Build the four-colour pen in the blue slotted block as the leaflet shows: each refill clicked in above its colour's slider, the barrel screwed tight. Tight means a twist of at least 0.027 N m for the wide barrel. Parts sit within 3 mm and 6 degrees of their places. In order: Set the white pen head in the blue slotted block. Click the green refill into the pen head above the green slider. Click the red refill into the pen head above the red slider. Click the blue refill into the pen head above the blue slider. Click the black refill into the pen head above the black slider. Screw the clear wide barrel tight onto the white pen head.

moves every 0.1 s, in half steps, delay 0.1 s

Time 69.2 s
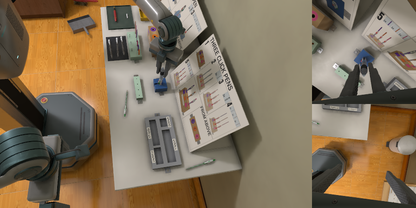C561 R450660276500600500512500401128e373596241 L521702399500600501590500456025e466630464

L499498502498366499500
L498498503500364500500
L496498502500364500500
L497496501500364500500
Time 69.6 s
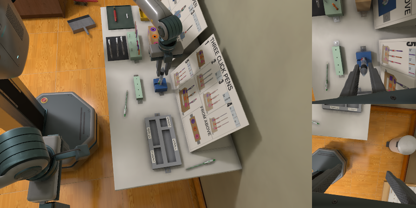C561 R450660276500600500512500401128e373596241 L522702399500600500595500532025e466629465

L497498501500366500500
L499498502500364500500
L498498503500364500500
L498498503500364500500
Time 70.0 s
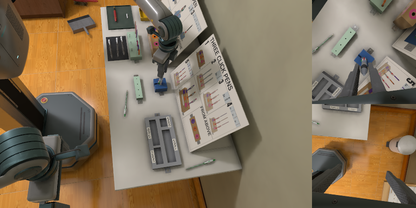C561 R450660276500600500512500401128e373596241 L522702399500600500544500590025e466628464

L496496502500366500500
L497498501500366500500
L497496501501364498500
L497498501501364498500
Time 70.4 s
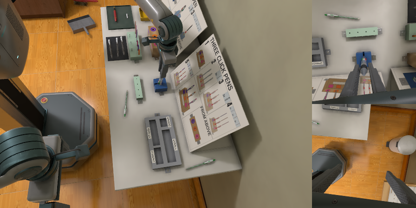C561 R450660276500600500512500401128e373596241 L522702399500600500467500594025e466627464

L497496501500364500500
L496498502500388500500
L498498503500430500500
hold
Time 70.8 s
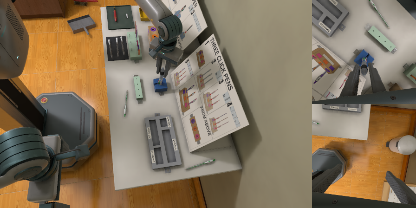C561 R450660276500600500512500401128e373596241 L522701399500600500410500544025e466626464

hold
hold
hold
L497498501500500500489
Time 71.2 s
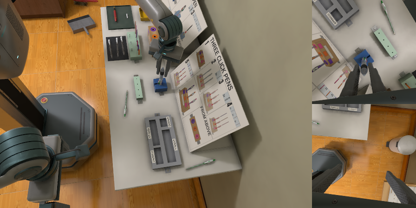C561 R450660276500600500512500401128e373596241 L522702399500600500405500532025e466626464

hold
hold
L497498501500500500495
L497498501500524500494
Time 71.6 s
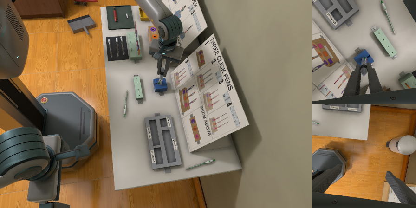C561 R450660276500600500512500401128e373596241 L522702399500600501405500532018e466626464

L496498502500566500500
L496498502497606501500
L496498502497628501500
L496498502499634502500
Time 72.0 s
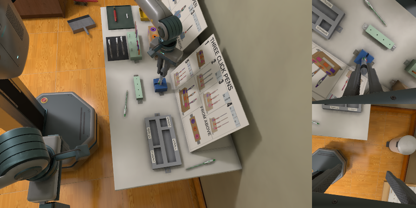C561 R451660276500600500512500401128e373596241 L522702399500600500425500566018e466626464

L497498501500634500500
L497498501500634500500
L497498501500636500500
L496498502500636500500
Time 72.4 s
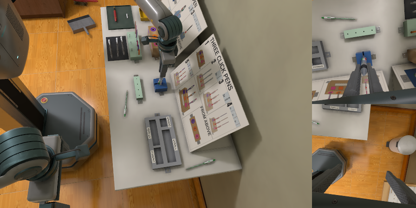C561 R450660276500600500512500401128e373596241 L522702399500600500493500600018e466628464

L498498503500636500500
L498498503500636500500
L499498502500636500500
L497498501500636500500
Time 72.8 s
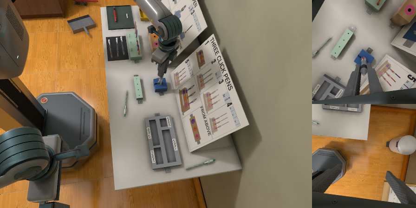C561 R450660276500600500512500401128e373596241 L522702399500600500567500575018e466629465

L497498501500634500500
L496498502500634500500
L496498502500636500500
L498498503500636500500
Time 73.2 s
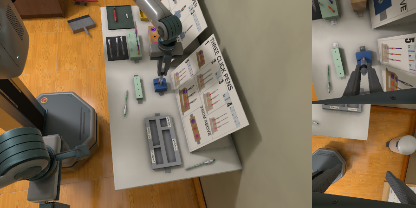C561 R450660276500600500512500401128e373596241 L522702399500600500600500506018e466630465

L499498502500636500500
L499498502500634500500
L497498501500636500500
L497498501500636500500
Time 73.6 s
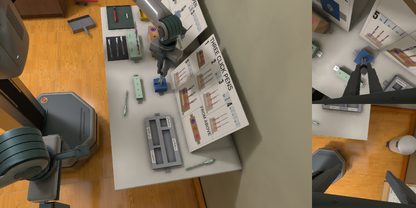C561 R450660276500600500512500401128e373596241 L522702399500600500574500433018e466631465

L497498501500636500500
L497498501500636500500
L496498502500636500500
L496498502500636500500
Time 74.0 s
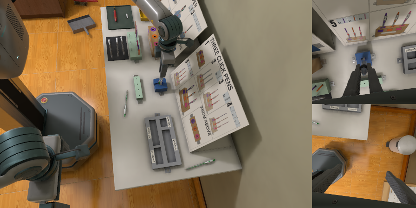C561 R451660276500600500512500401128e373596241 L522702399500600500504500400018e466632465

L496498502500636500500
L499498502500612500500
L497498501500570500500
hold
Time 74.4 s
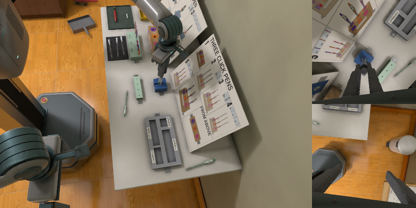C561 R450660276500600500512500401128e373596241 L522702399500600500437500423017e466632465

hold
hold
hold
L499498502498494499500
L499498502498486499500
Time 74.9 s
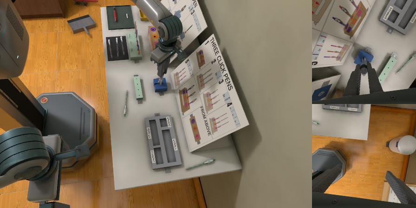C561 R450660276500600500512500401128e373596241 L521702399500600500431500427018e467632464

L499498502500478500500
L497498501500478500500
L497498501500484500500
L497498501498492499528
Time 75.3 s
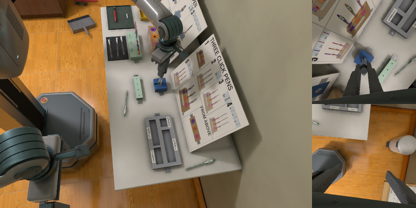C561 R450660276500600500512500401128e373596241 L522702399499600500439500421018e467632464

hold
hold
hold
L498496503
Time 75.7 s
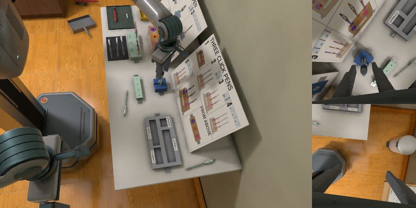C561 R450660276500600500512500401128e373596241 L522702399500600500442500419046e466632465

L496486502
L496470502
L497444501
L495422501500498500500
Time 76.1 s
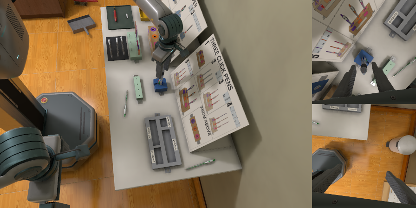C561 R451660276500600500512500401128e373596241 L521699399500600500442500419046e466631465

L472410497500490500500
L446412493500482500500
L422426490500474500500
L413440489500472500500e493454526
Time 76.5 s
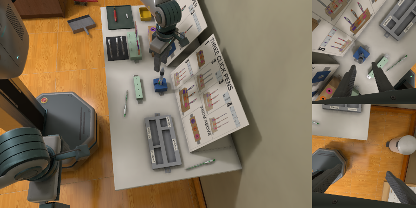C561 R450660276500600500512500401128e373596241 L517685398500600500447500415046e466624466

L424456491499476502500e495466520
L445472494501482503500
L469486497
hold
